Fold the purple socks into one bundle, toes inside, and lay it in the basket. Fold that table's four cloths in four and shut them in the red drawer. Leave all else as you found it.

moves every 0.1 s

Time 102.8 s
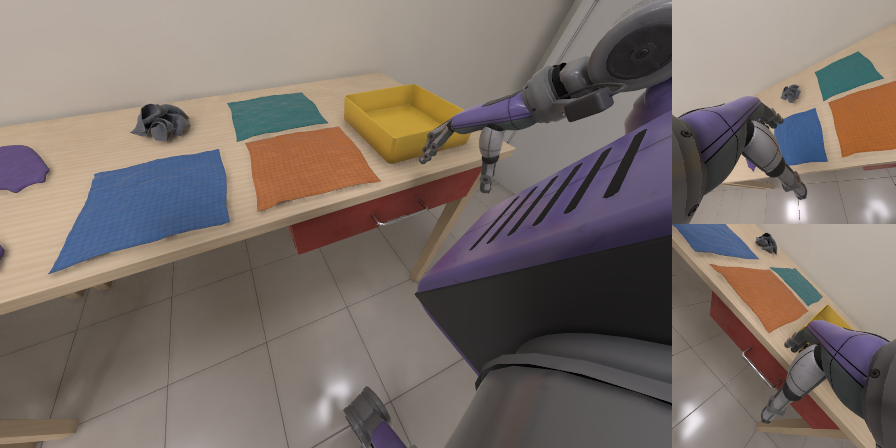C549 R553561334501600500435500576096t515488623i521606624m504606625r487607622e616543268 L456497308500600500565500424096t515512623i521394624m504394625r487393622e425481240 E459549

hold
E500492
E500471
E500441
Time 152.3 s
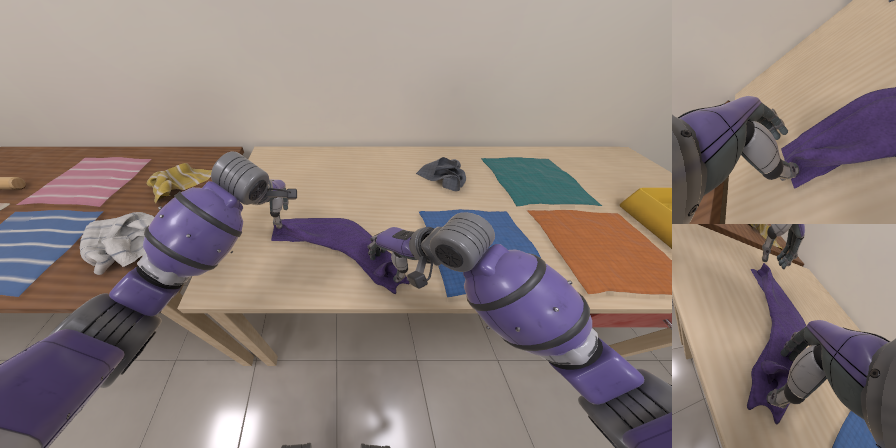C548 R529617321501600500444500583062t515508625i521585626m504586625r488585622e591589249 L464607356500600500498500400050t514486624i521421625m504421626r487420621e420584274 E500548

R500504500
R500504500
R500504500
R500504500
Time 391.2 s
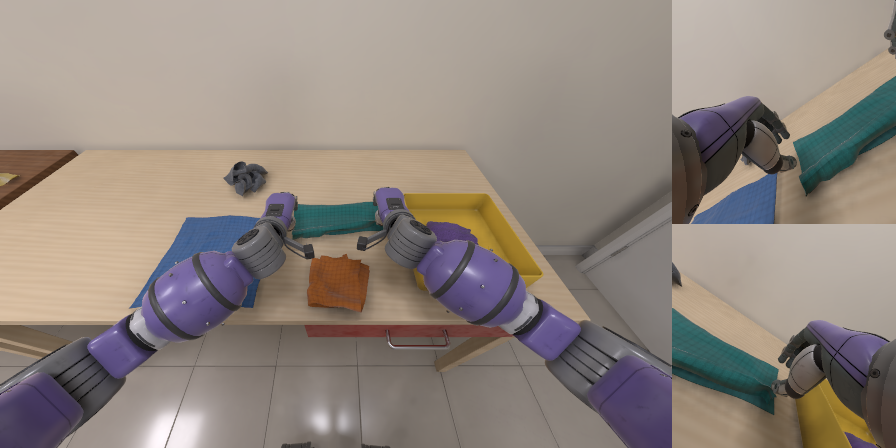C548 R529606358501585553501447585030t515524624i521569625m504569626r488570621e586585263 L471606355501584554499554416030t515475625i521431625m504430625r488430622e411588261 E500548

R500475500e505491509 L497475500
R500484500e503494505 L498484500
Re501498502
hold
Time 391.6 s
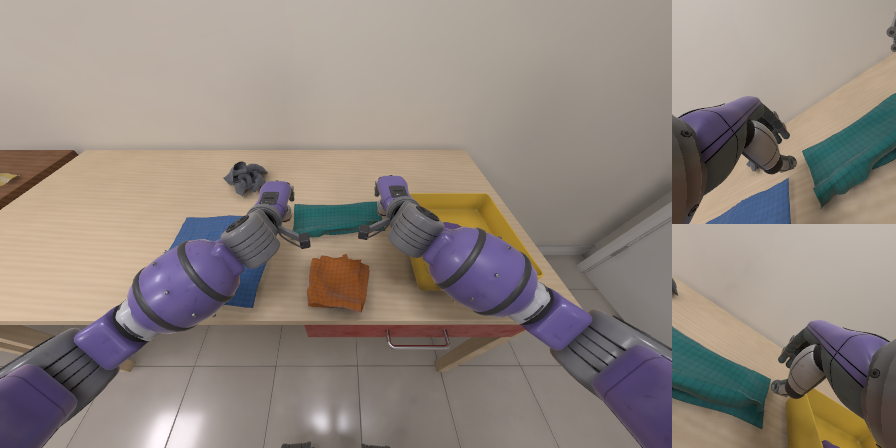C548 R529599358500585553501447585030t515524624i521569625m504569626r488570621e587582265 L470599355501584554499554416030t515475625i521431625m504430625r488430622e410586263 E500548

hold
B501500500
B510500500
B524499500
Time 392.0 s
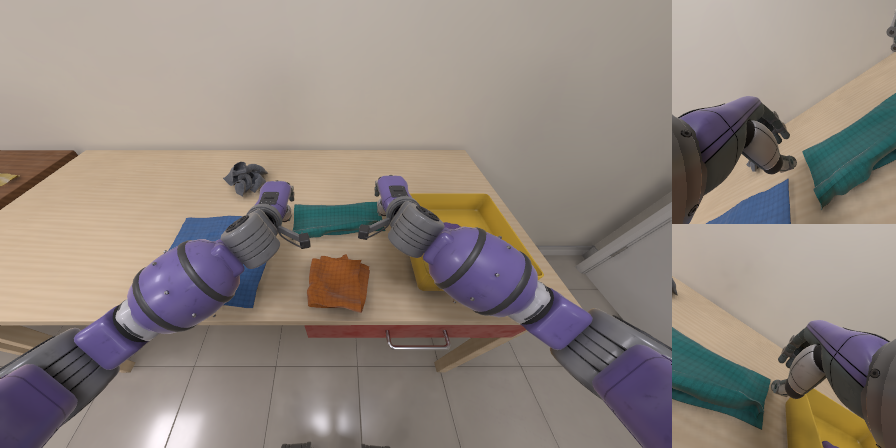C548 R529599358500585553501447585030t515524624i521569625m504569626r488570621e588582266 L470599355501584554499554416030t515475625i521431625m504430625r488430622e410586264 E500548

B535499501
L500503505 B534499501
B523500500
hold
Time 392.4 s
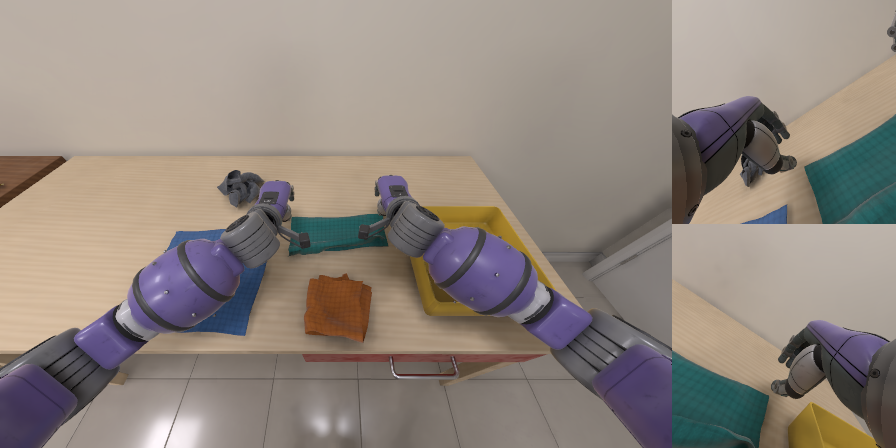C548 R529600358500585552501448585030t515524624i521569625m504569626r488570621e587582263 L470600354501585553499553415030t515475625i521431625m504430625r488430622e410586261 E500548

hold
hold
hold
hold
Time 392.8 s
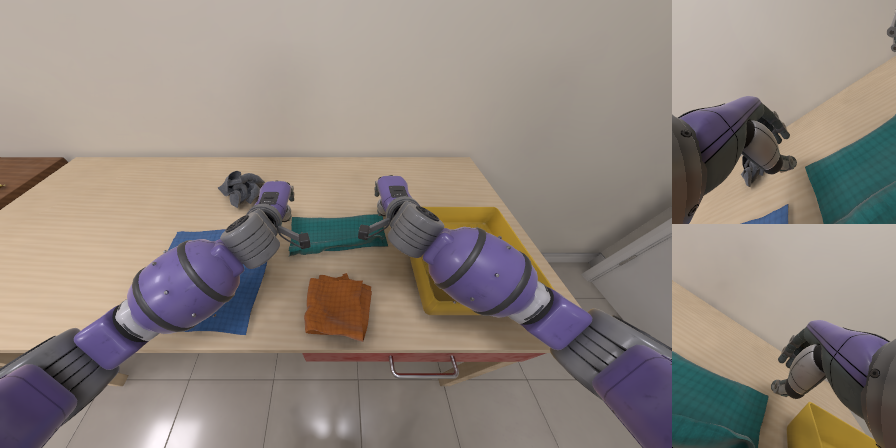C548 R529599358500585553501447585030t515524624i521569625m504569626r488570621e587582265 L470599355501584554499554416030t515475625i521431625m504430625r488430622e410586263 E500548

L500500500
hold
hold
hold
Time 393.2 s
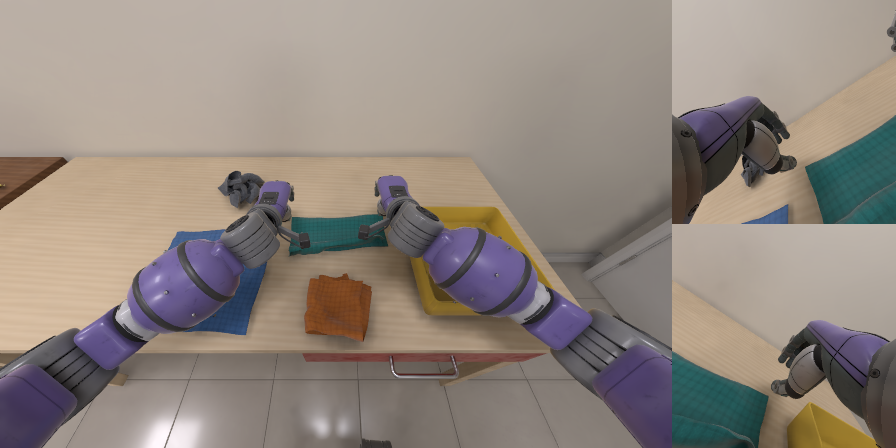C548 R529599358500585553501447585030t515524624i521569625m504569626r488570621e587582265 L470599355501584554499554416030t515475625i521431625m504430625r488430622e410586263 E500548

R503499499 L500500500499503501500
R507497497t500499500i500501500m500501500r500501500 L501500500497506501500t500501500i500499500m500499500r500499500
R511495496499500500500 L502499500495510502500
R514494495t500498500i500502500m500502500 L504500500494513502500t500502500i500498500m500499500r500498500
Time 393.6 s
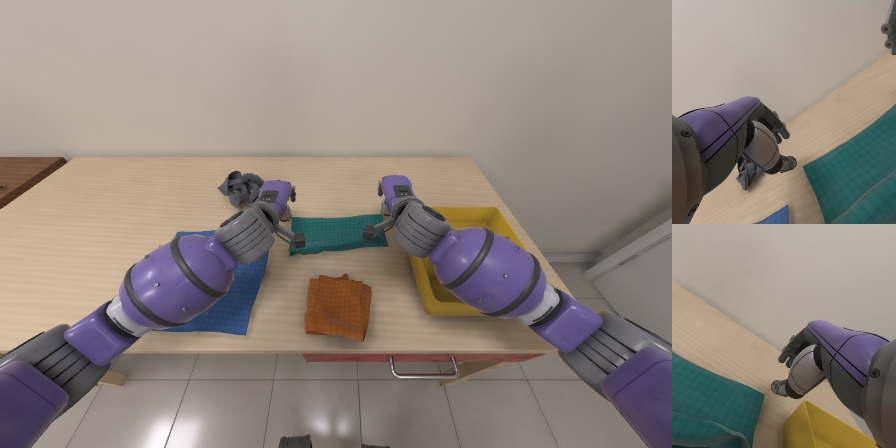C548 R531598357501585553501447585031t515524624i521570625m504570626r488571621e590581264 L470599355503586551493551414031t515476625i521430625m504430625r488430622e407583264 E500548

R516493495498500500500i500501500 L504500500494514502500i500499500m500499500
R515494494t500498500i500501500r500501500 L504500500494514502500t500502500i500499500m500499500
R515494494499500500500 L505500500494515502500m500499500r500499500
R514494494499500500500i500501500m500501500r500502500 L506500500494515502500i500499500m500499500r500499500
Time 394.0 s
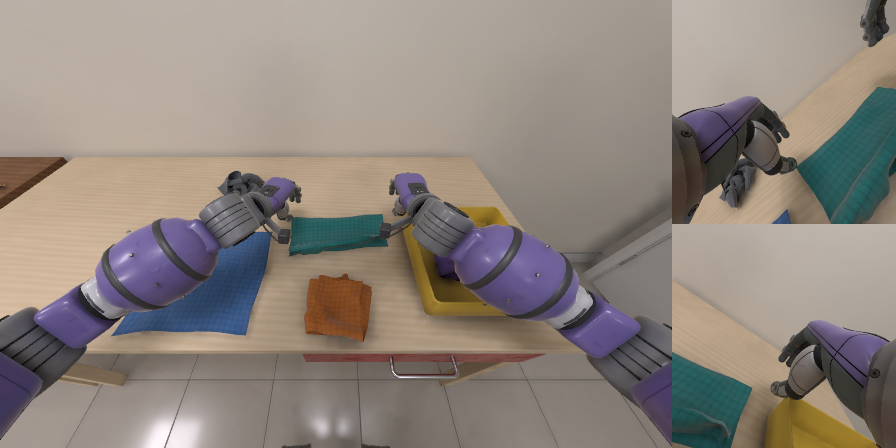C548 R538595355500586551501449586034t515522624i521571625m504571626r488572621e596578261 L473599354510591541470542414034t515478625i521429625m504429625r488428622e402576267 E500548

R514494495498500500500t500499500r500501500 L506500500494514503500m500499500
R514494495t500499500i500502500m500502500r500501500 L507500500493514503500t500502500i500498500m500499500r500499500
R514494494499500500500t500499500i500501500 L507500500493514502500m500499500
R513495494499500500500t500498500i500501500r500501500 L507500500494514502500m500498500r500498500
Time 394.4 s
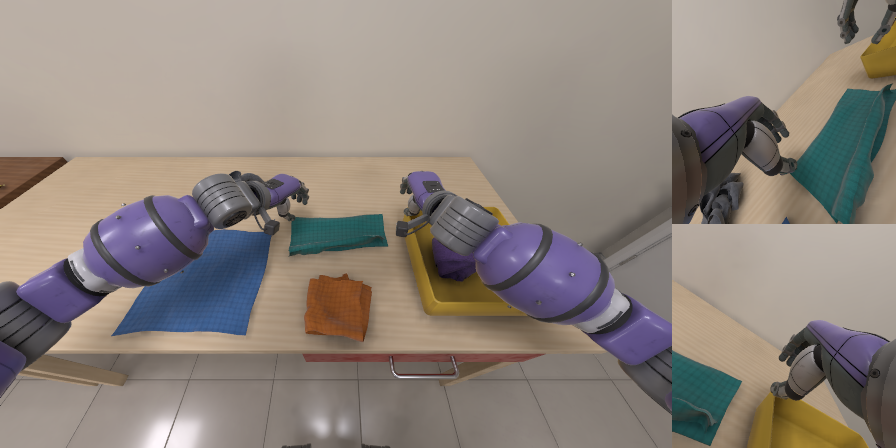C548 R544593352500587549501451587037t515521624i521573625m504573626r488573621e601574258 L476600354514595529451532419037t514479625i521427625m504427625r487427622e400568272 E500548

R512495494499500500500i500501500r500501500e512489495 L508501500494514502500m500499500r500499500
R511495494498500500500m500501500r500502500 L509501500493514502500t501501500i500499500m500499500r500499500
R511495494r500501500 L509501500494515503500e505484515
R511495494499500500500 L509500500495515503500m500499500r500499500
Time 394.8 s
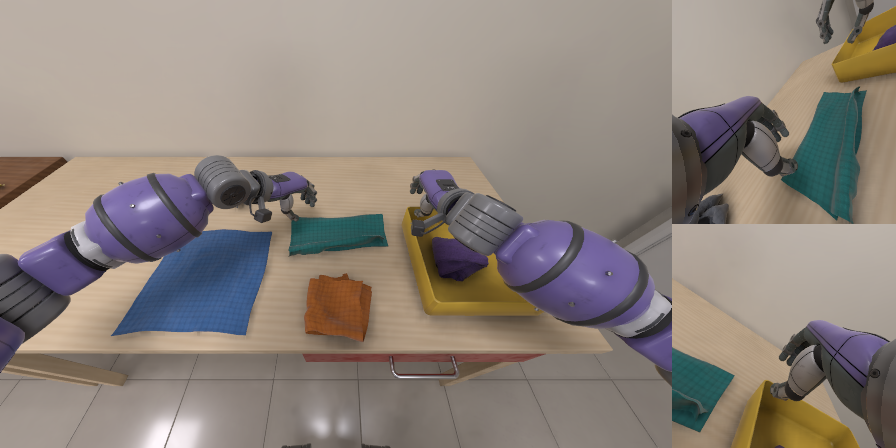C548 R549591349501588547501453588039t515520624i521574625m504574626r488575621e606570255 L479600353515597518433523429039t515480625i521426625m504426625r487426622e401562278 E500548

R510496493499500500500 L511501500496514503500t500501500
R510496493498500500500 L513502499497514503500i500499500m500499500
R510495494 L515502499498515504500
R509495494499500500500 L516502500498515504500t500501500r500499500
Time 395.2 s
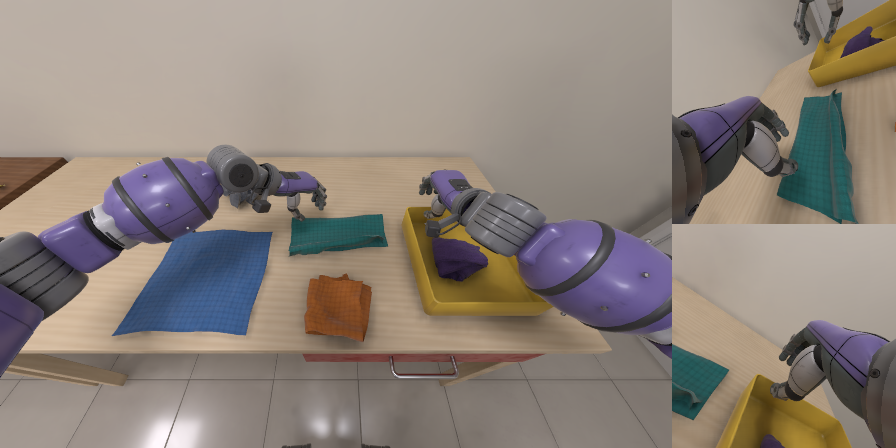C548 R553589346500589546501454589039t515520624i521574625m504574626r488575621e610566252 L485601353513599510418516444041t515481625i521425625m504425625r487425622e406560283 E500548

R509496494 L516503500498515504500
R508496494499500500500 L517504500499515504500
R508496493 L517505499499515504500
R508496493499500500500 L517505499498515504500t500501500i500499500m500499500
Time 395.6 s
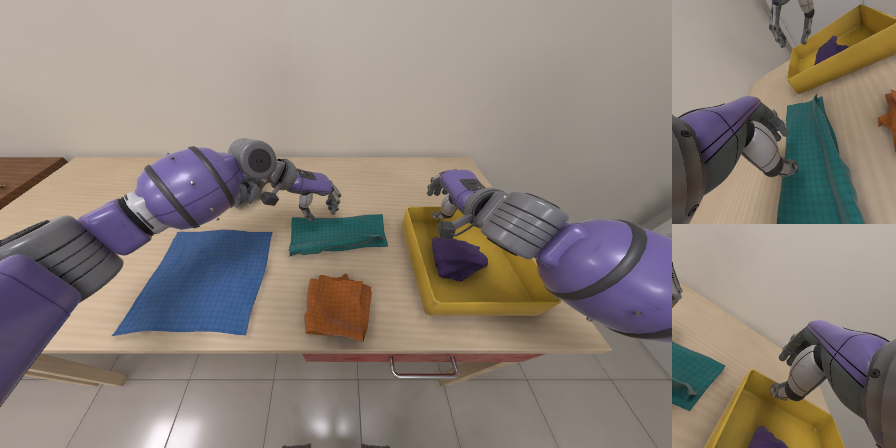C548 R557587343500589545501455589039t515520624i521574625m504574626r488575621e613563249 L492603352508599506407510464042t515482625i521425625m504425625r487424622e415559289 E500548

R508496494 L516506499498515504500
R508497493498500500500 L515507499498515505500r500499500
R509498493 L513508500498515505500
R510498492 L511509500498515504500
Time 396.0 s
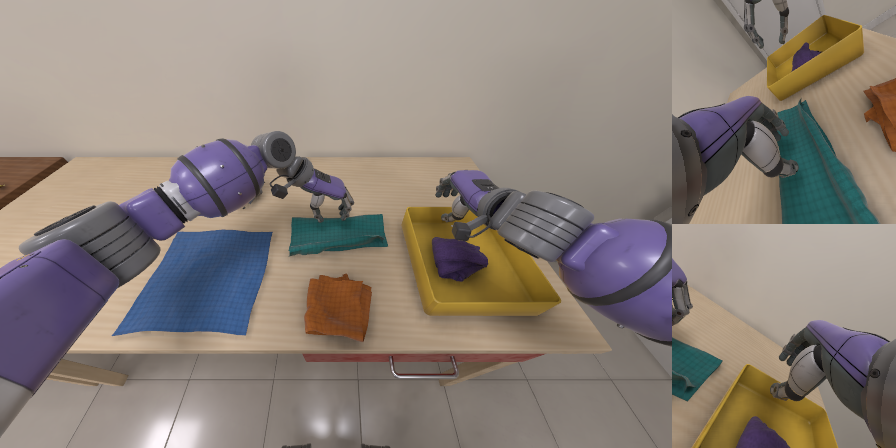C548 R560586341500590543501457590039t515520624i521574625m504574626r488575621e616558246 L497605352503600502402503483043t515482625i521424625m504424625r487424622e426558294 E500548

R510499492499500500500 L508513499499511503500
R509499491 L506517499500507502500
R507500492 L503518499500503501500
R506500494 L501516499
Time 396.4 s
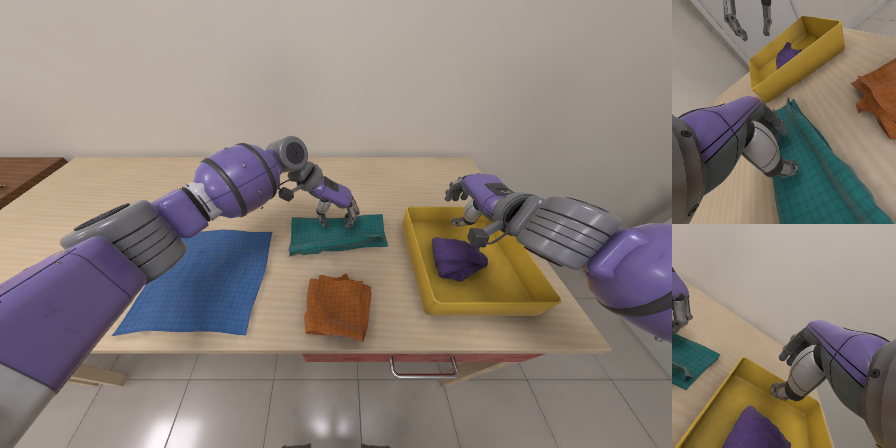C548 R564585337500591542501458591039t515520624i521574625m504574626r488575621e619554241 L500611351500600500400500498043t515482625i521424625m504424625r487423622e432560296 E500548

L500511500
hold
hold
hold
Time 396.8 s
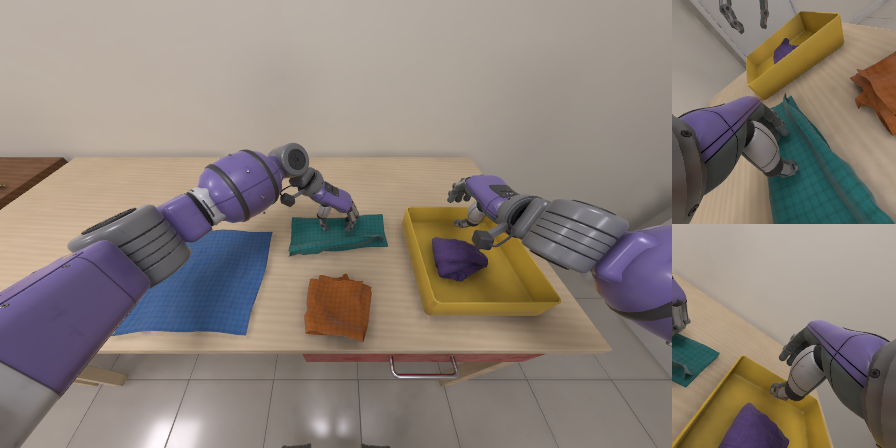C548 R565585336500591542501458591039t515520624i521574625m504574626r488575621e619552240 L501615351499600500400499498043t515482625i521424625m504424625r487423622e433561295 E500548

L501503498
L501507495
L501509494e496502498
L501508495
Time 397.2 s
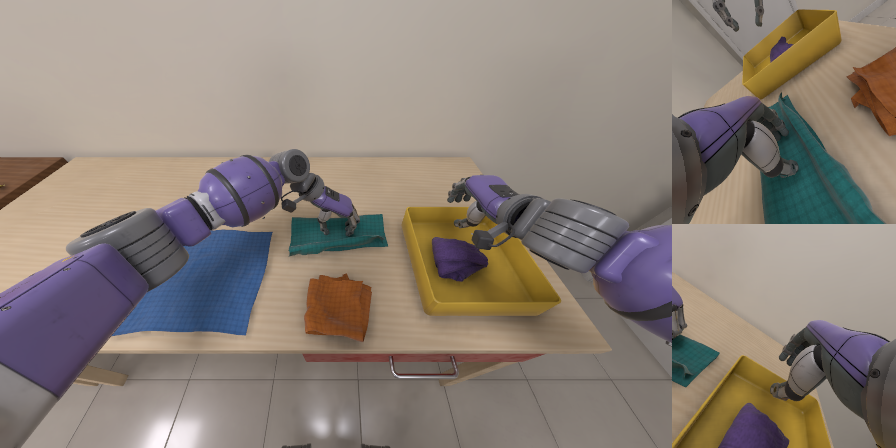C548 R565585336500591542501458591039t515520624i521574625m504574626r488575621e619552240 L501618350499600500400499498043t515482625i521424625m504424625r487423622e432562295 E500548

L501504497
hold
hold
L500501500
L500502500
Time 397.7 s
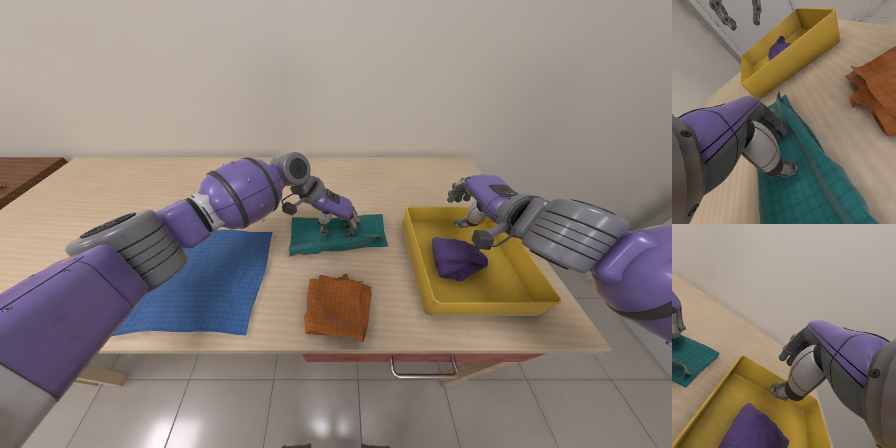C548 R565585336500591542501458591039t515520624i521574625m504574626r488575621e619552240 L501619349499600500400499498043t515482625i521424625m504424625r487423622e432562295 E500548

L500503500
L500504500
L500504500
L500505500
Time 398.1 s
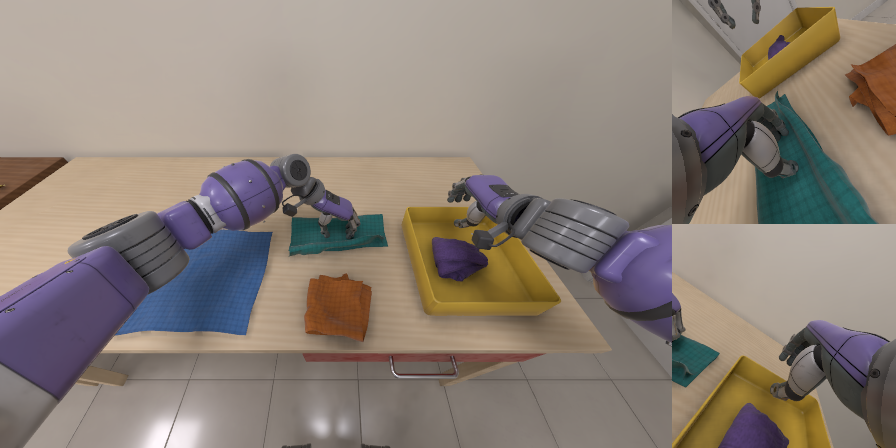C548 R565585336500591542501458591039t515520624i521574625m504574626r488575621e619552241 L501619349500600500400500498043t515483625i521424625m504424625r487423622e432563295 E500548

hold
Li499499500
Lm500499500
L499505500
hold
Lm500498501
hold
Lt500497500i500501501m500501501r500502500
Lt500493499i500503500m500501500r500506500
Lt501486498i500507499m500503499
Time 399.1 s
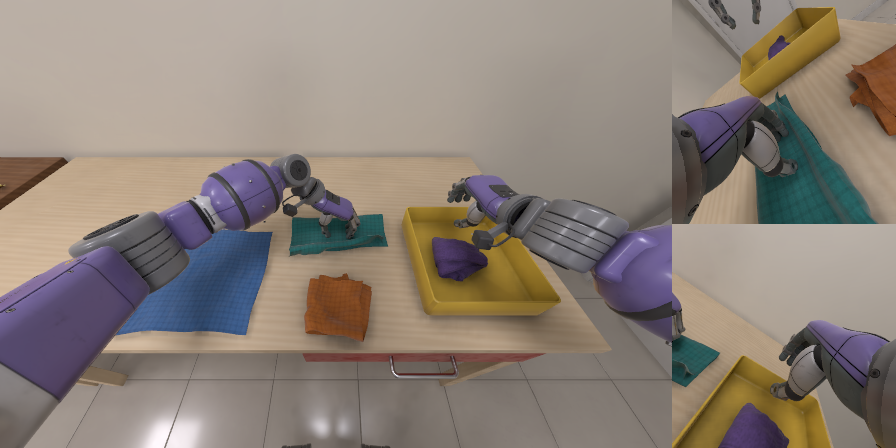C548 R565585336500591542501458591039t515520624i521574625m504574626r488575621e619552241 L502620349500600500400500498038t515479624i521426625m504425625r487427622e432563295 E500548

L499504500t501483497i500509498m500505499r500505500
Lt501487497i500509498m500505499r500503500
R500500500 Lt501491498i500508499m500505500r500504500
L499504500t500498500i500504500r500504500
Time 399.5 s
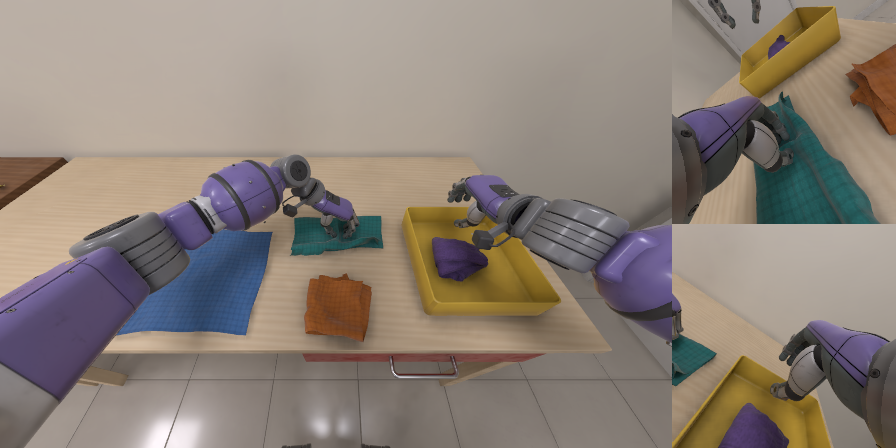C548 R565585336500591542501458591039t515520624i521574625m504574626r488575621e619552240 L502620349500600500400500498015t516463621i521435624m504432624r487432622e432563294 E500548

Lt499503502i500501501r500504500
Lt499505502m500501501r500504500
Lt499504501
L498505500t500503501i500499501r500502500
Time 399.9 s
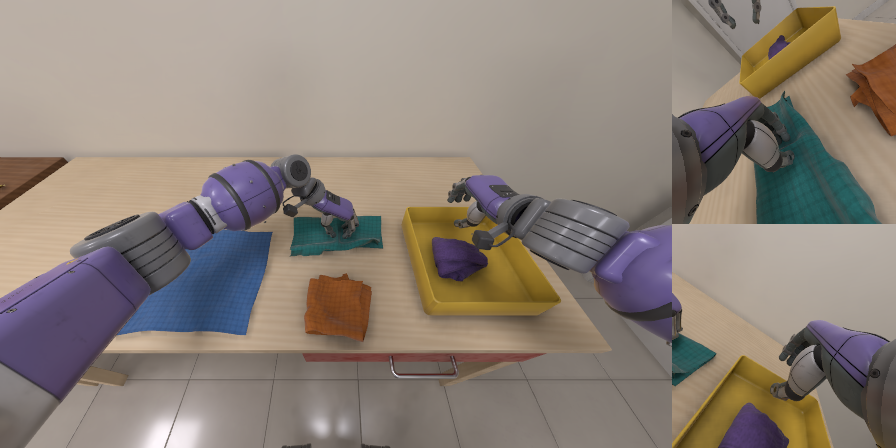C548 R565585336500591542501458591039t515520624i521574625m504574626r488575621e619552240 L502620349500600500400500498018t516467623i521436624m504433624r487437622e433563294 E500548

Lt500504501i500498501r500499500
Lt499505501r500496500
L498505499t499506501m500501501
L498504499t500502501i500499501r500501500
Lt500499500m500499500r500504500
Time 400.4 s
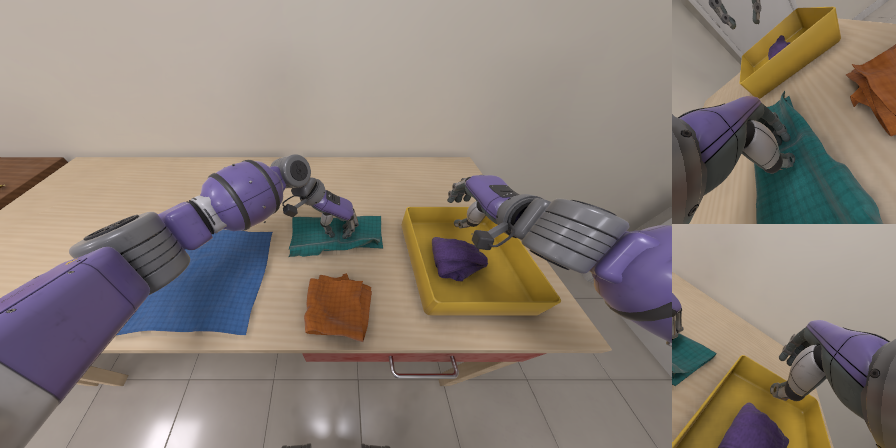C548 R565585336500591542501458591039t515520624i521574625m504574626r488575621e619552240 L502620349500600500400500498021t515471624i521436625m504434625r487434622e432563294 E500548

L498505500t501491498i500503499m500501499
Lt501485496i500507498m500504499r500503500
Lt501486496
Li500505499
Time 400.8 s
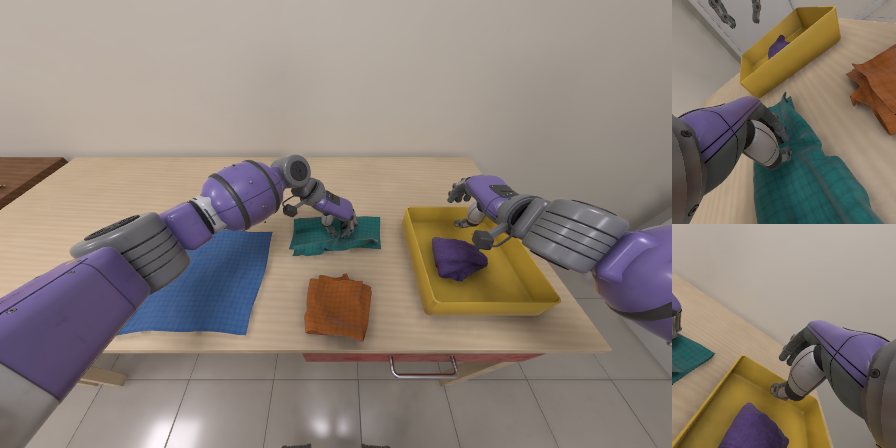C548 R565585336500591542501458591039t515520624i521574625m504574626r488575621e619552240 L502620349500600500400500498004t516458621i521441623m504437624r487438622e433563294 E500548

Lt501495499i500504500m500502500r500502500
Li500504499m500502500
Lt500496499m500503500r500502500
Lt500495498i500505499m500503500r500502500
hold
L498505499t500494498
Li499506498m500503499r500501500
L498505499
Lr500501500
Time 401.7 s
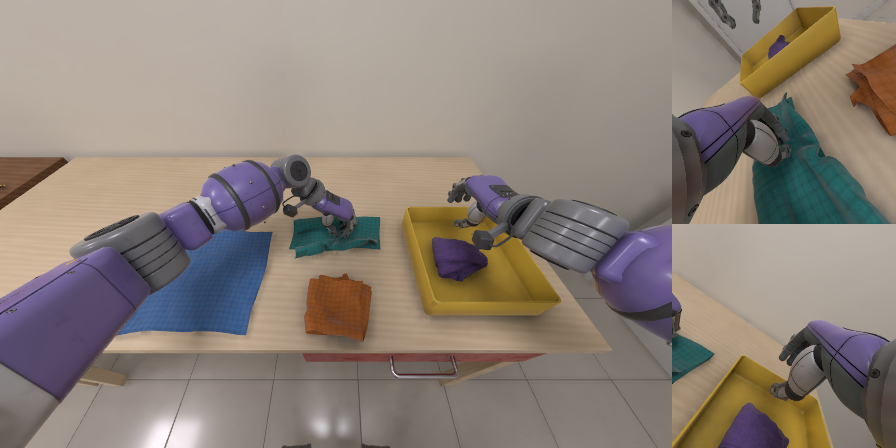C548 R565585336500591542501458591039t515520624i521574625m504574626r488575621e619552241 L502620349500600500400500497001t516456621i521442624m504440624r487442622e433563294 E500548

Lr500501500
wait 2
L498501500
L498496500
L499489500t501493497
L500483500i500506498
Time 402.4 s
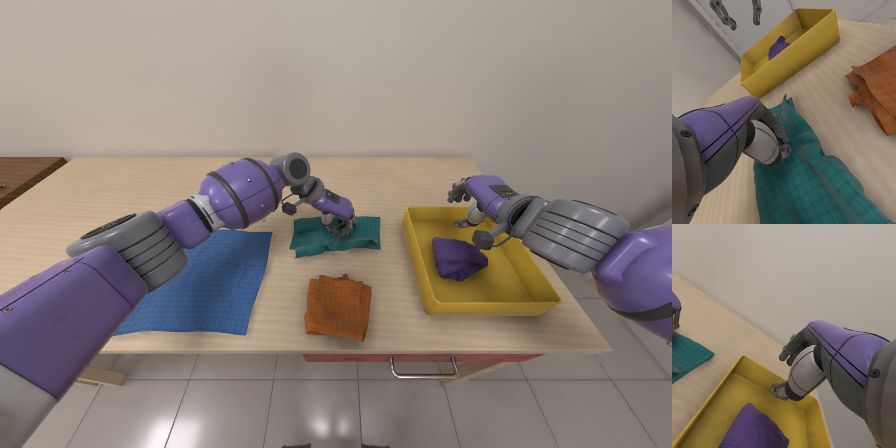C548 R565585336500591542501458591039t515520624i521574625m504574626r488575621e620552240 L501619349500600500400499498000t516456621i520442624m504440624r487443622e432562294 E500548

L500481500
L500482500
L500485500
L500489500
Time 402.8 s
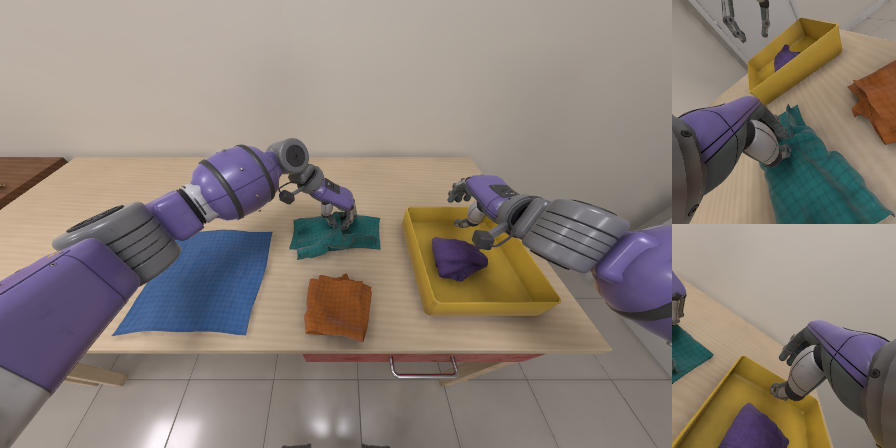C548 R565585336500591542501458591039t515520624i521574625m504574626r488575621e619552240 L501610349499600500400499498000t516456621i521442624m504440624r487443622e430560295 E500548

hold
L500499500
hold
hold
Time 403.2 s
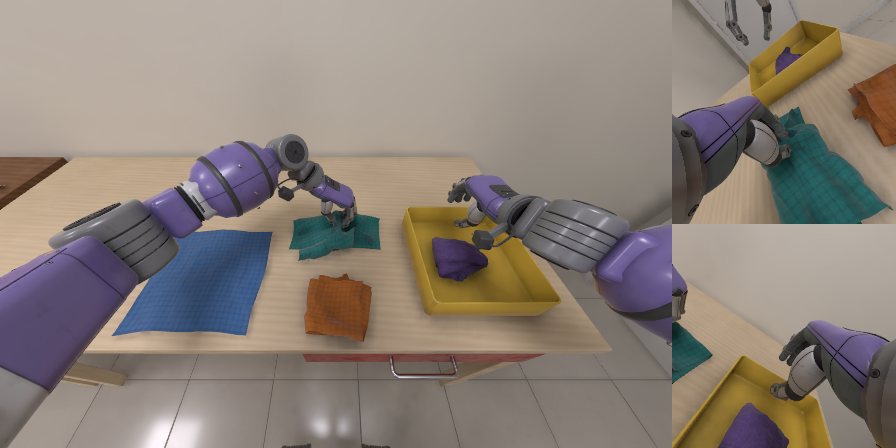C548 R565585336500591542501458591039t515520624i521574625m504574626r488575621e619552240 L501609349499600500400499498000t516456621i521442624m504440624r487443622e430559296 E500548

hold
L500500500
hold
L501502503500502500500
L503505506500504500500
L504508507500505499500
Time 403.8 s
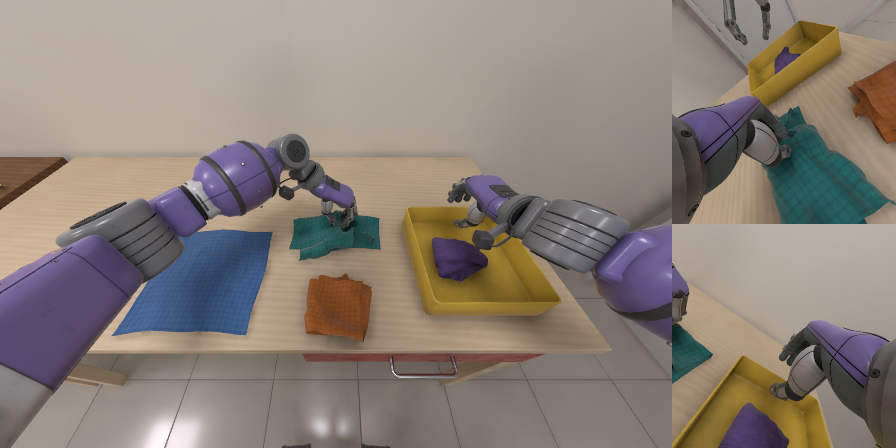C548 R565585336500591542501458591039t515520624i521574625m504574626r488575621e620552240 L502610350499600500400499500000t516456621i521442624m504440624r487443622e433559296 E500548

L502511505500506499500
L501514502500505500500
L501515501
L500513500500501500500
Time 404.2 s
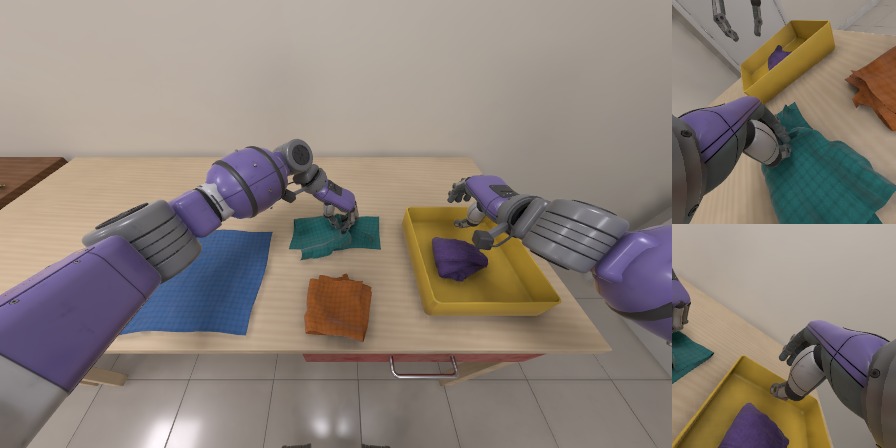C548 R565585336500591542501458591039t515520624i521574625m504574626r488575621e619552240 L502615352500600500400500507000t516456621i521442624m504440624r487443622e437560297 E500548

L500510500500501500500
L500505500500501500500
hold
hold
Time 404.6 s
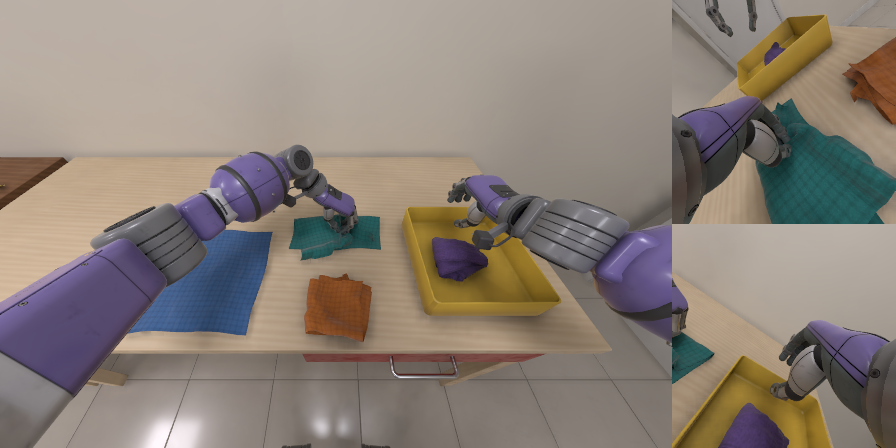C548 R565585336500591542501458591039t515520624i521574625m504574626r488575621e619552240 L502618352500600500400500508000t516456621i521442624m504440624r487443622e439561296 E500548

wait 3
Lt501494498
Lt500500501i500502500m500501501r500498500
Lt499512503i500495501m500495501r500492500
Lt499518503i500490501m500491501r500489500
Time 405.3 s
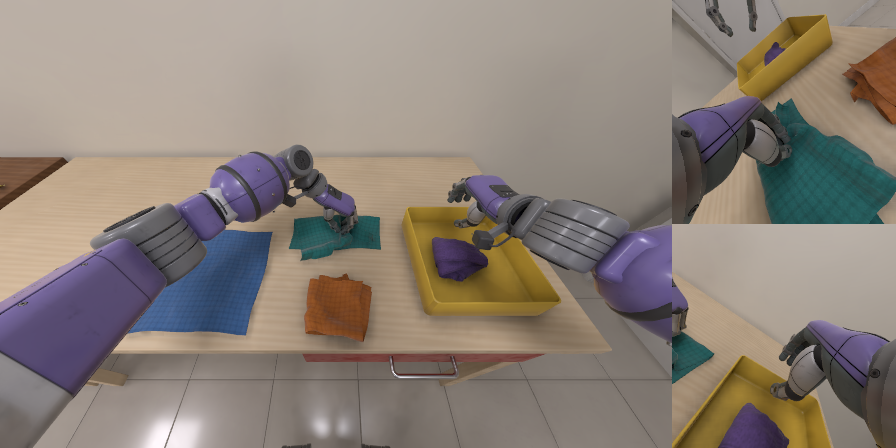C548 R565585336500591542501458591039t515520624i521574625m504574626r488575621e619552240 L502618352500600500400500508001t516457622i521442624m504440625r487442622e439561296 E500548

Lt499517502
Lt500509501r500495500
Lt500503500
hold
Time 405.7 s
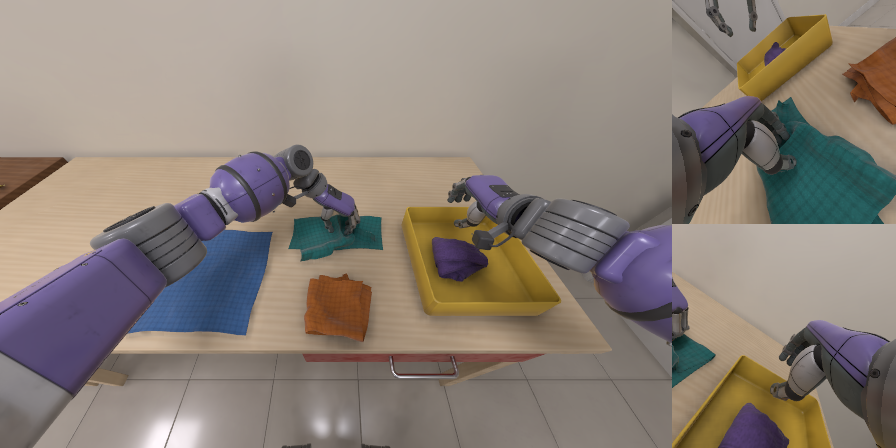C548 R565585336500591542501458591039t515520624i521574625m504574626r488575621e619552240 L502618352500600500400500508028t515475624i521432625m504432625r487431622e439561296 E500548

Lt500503500i500496500m500497500r500496500
Lt500506500i500494500m500494500r500494500
hold
hold
